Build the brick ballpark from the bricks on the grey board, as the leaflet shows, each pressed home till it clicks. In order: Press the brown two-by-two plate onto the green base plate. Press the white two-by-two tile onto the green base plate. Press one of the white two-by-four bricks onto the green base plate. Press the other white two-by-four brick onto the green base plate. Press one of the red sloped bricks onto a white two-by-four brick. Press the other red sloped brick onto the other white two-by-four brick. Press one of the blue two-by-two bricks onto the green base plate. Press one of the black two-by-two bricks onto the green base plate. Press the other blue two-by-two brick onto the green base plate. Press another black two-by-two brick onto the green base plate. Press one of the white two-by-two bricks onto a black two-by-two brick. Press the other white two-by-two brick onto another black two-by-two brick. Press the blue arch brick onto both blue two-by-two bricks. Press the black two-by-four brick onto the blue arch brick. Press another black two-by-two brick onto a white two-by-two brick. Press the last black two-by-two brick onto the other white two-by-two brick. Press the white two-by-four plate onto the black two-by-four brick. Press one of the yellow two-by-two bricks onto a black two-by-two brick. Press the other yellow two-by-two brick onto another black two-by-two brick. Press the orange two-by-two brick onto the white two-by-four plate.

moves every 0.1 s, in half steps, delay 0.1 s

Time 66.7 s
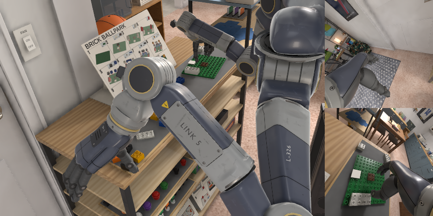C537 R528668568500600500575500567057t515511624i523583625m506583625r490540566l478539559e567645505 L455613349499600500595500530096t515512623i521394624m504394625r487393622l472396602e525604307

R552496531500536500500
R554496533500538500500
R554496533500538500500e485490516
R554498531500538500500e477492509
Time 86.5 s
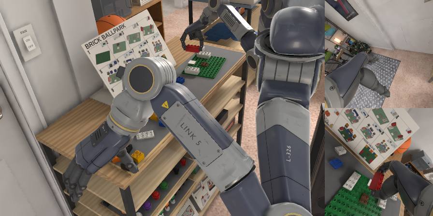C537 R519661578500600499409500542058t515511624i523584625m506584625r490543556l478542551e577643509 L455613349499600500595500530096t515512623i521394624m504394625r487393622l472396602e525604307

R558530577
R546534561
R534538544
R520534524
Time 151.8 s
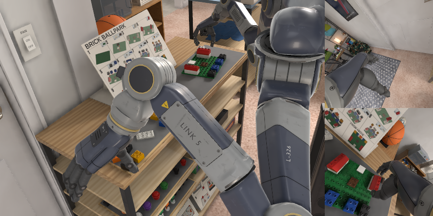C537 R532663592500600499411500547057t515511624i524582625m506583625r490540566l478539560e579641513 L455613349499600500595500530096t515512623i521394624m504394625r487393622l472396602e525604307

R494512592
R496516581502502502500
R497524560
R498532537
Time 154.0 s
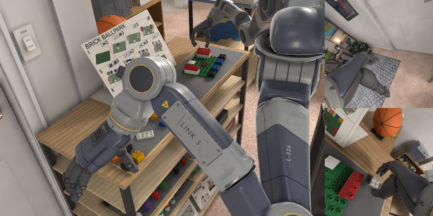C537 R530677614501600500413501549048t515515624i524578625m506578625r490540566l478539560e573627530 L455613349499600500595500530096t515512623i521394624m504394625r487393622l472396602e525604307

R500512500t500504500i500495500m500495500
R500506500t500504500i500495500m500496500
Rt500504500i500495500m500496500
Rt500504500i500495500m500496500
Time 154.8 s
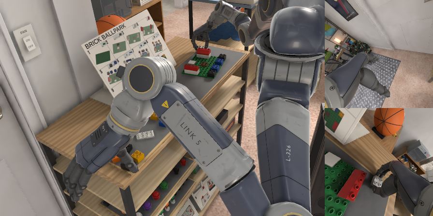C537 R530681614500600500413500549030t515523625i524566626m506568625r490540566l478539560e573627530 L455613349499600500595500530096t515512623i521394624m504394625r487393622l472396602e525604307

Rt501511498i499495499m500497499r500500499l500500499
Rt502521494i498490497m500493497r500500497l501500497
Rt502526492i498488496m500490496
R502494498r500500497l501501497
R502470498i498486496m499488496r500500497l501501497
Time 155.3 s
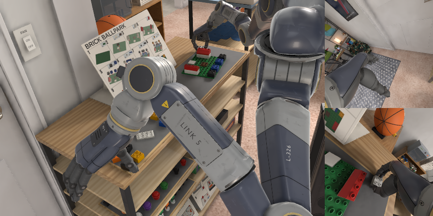C537 R530681614500600500413501549027t515525624i524566626m507567625r490540563l479539557e573627530 L455613349499600500595501530096t515512623i521394624m504394625r487393622l472396602e525604307

R502446500
R502434500r500500497l500500498
R503436493e512494506
R503448469r500501497l500500498
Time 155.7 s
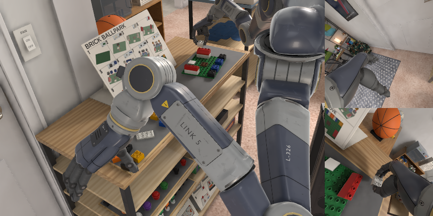C537 R530671614500600500413500549026t515525624i523566626m506566625r490540560l479540554e573627530 L455613349499600500595500530096t515512623i521394624m504394625r487393622l472396602e525604307

R505462441
R508476414
R508484400r500501499l500501499
R509490392
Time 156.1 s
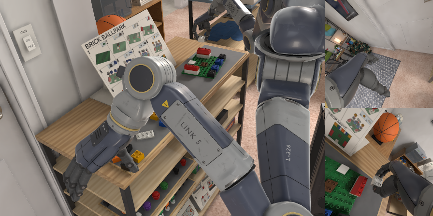C537 R531662603500600500413500549026t515525624i523566626m506566625r490540558l479540553e577634523 L455613349499600500595501530096t515512623i521394624m504394625r487393622l472396602e525604307

R509494392
R509498392498498500500r499501499l500501499
R509502392
R509506393
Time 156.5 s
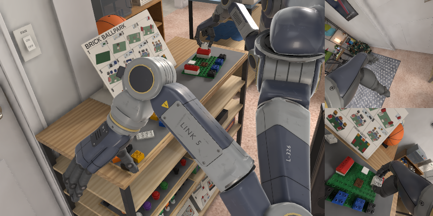C537 R532661580500600501413500549026t515525624i523566626m506566625r490541557l478541552e579645506 L455613349500600500595500531096t515512623i521394624m504394625r487393622l472396602e525604307

R509508393
R509514402
R508520414
R505528439
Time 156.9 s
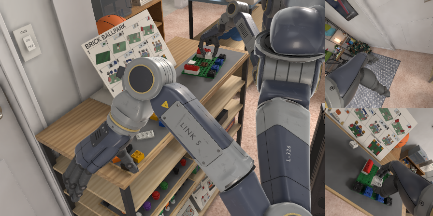C537 R534663557500600500413500549026t515525624i523566626m506566625r490542556l478542551e578651485 L455613349500600500595500531096t515512623i521394624m504394625r487393622l472396602e525604307

R505536466
R503536485
R503528497
R502514502
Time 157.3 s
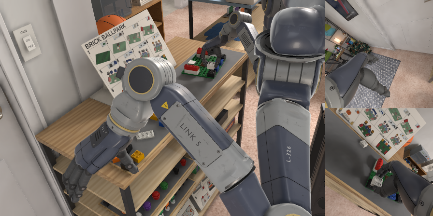C537 R534669548500600500413500548026t515525624i523566626m506566625r490542556l478542551e578652473 L455613348500600500595500530096t515512623i521394624m504394625r487393622l472396602e525604307

R502504500
hold
hold
R502506502500498500500
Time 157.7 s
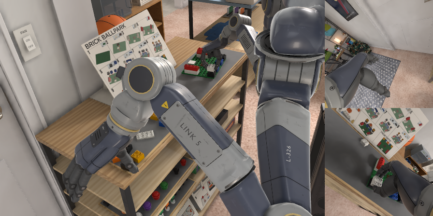C537 R535671548500600500413500548026t515525624i523566626m506566625r490542556l478542551e578652472 L455613349500600500595500530096t515512623i521394624m504394625r487393622l472396602e525604307

R505510503500496500500
R505510503
R502508502
R502508500
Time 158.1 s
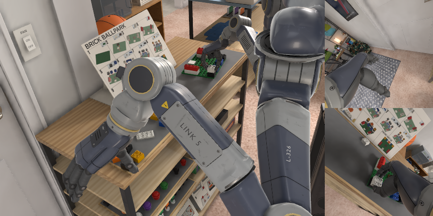C537 R535673548500600500412500547026t515525624i523566626m506566625r490542556l478542551e578652472 L455613349500600500595500530096t515512623i521394624m504394625r487393622l472396602e525604307

R502506500
hold
R502506502
hold
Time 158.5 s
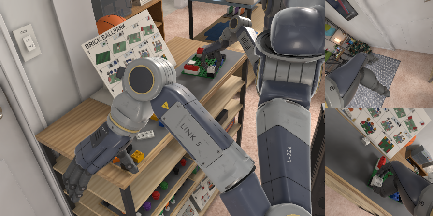C537 R535674548500600500412500547026t515525624i523565626m506566625r490542556l478542551e578652471 L455613348499600500595500530096t515512623i521394624m504394625r487393622l472396602e525604307

hold
R502510502
R502514500
R502520500
R502526502
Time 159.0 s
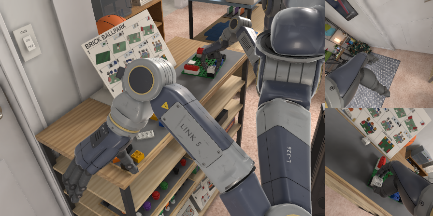C537 R535674548500600500412500547026t515525624i523565626m506566625r490542556l478542551e578652471 L455613348500600500595500530096t515512623i521394624m504394625r487393622l472396602e525604307

hold
hold
hold
R504510501t502519495i499491497m500493497r500501500
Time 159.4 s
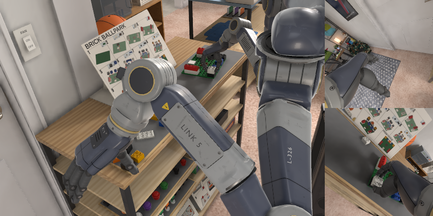C537 R535675548500600501412499547026t515524624i523565625m506565625r490542556l478542551e578652470 L455613348499600500595500531096t515512623i521394624m504394625r487393622l472396602e525604307

R504502499t501507499i500497499m500497499
R502500500t500499500i500501500m500501500r500499500
Rt500498500i500502500m500502500r500499500
Rt500497500i500503500m500503500
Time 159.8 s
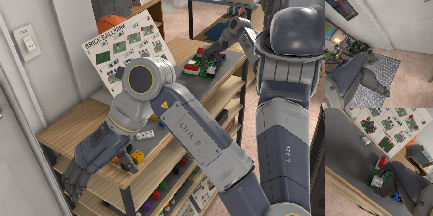C537 R535675548500600500412500547029t515522624i523566625m506567625r490542556l478542551e578652471 L455613349500600500595500530096t515512623i521394624m504394625r487393622l472396602e525604307

Rt500496500i500504500m500504500
Rt500491500i500512500m500510500r500500503l501498504
R502500502t500493500m500510501r500499503l500499503
R503500503t501496500r500499507l501498506
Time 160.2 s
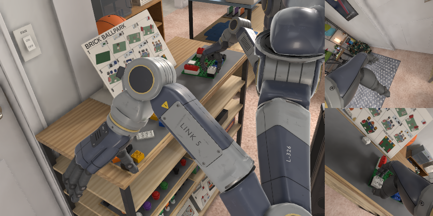C537 R535675548500600500412500547044t514516624i523575626m506575625r490541558l478540553e578652471 L455613349499600500595500530096t515512623i521394624m504394625r487393622l472396602e525604307

R503500505
Rr500500504l501499504
Rr500500502
Rr500500502l500500502
Rl500500501
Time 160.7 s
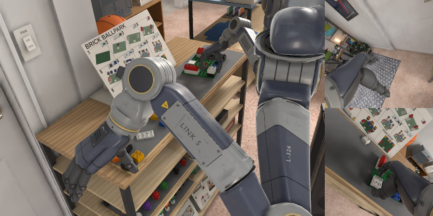C537 R535675549500600500412500547051t515514624i523580625m506579626r490540565l479539559e578652471 L455613349500600500595500530096t515512623i521394624m504394625r487393622l472396602e525604307

R502488500t500497500i500503500m500504500
R502466500
R494458499500494500500
R479464497500480500500
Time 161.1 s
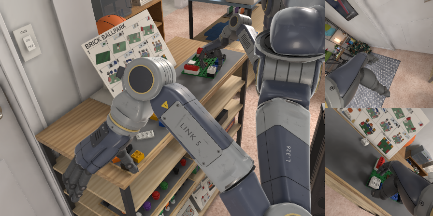C537 R535671549500600500411500547056t515512624i523582625m506583626r490540566l479539560e578652473 L455613349500600500595500530096t515512623i521394624m504394625r487393622l472396602e525604307

R464476494500470500500
R454486494500466500500
R447492493498462500500e505494550
R447496491498462500500e504492552
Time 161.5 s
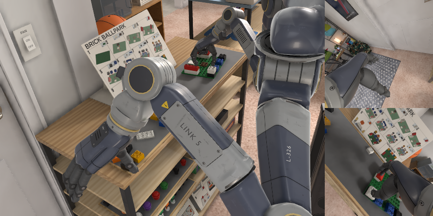C537 R526666547501600500403501525057t515511624i523582625m506583626r490540566l479539560e578652482 L455613349500600500595500530096t515512623i521394624m504394625r487393622l472396602e525604307

R449498493500464502500
R447498491500464502500
R447498491500462500500
R447500491500462500500
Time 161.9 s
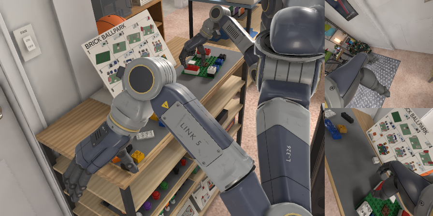C537 R514665545501600500400501497057t515511624i523582625m506583626r490540566l479539560e578650493 L455613349499600500595500530096t515512623i521394624m504394625r487393622l472396602e525604307

R447500491500464502500
R447502491500464502500
R447502491500464502500
R449504493500464502500
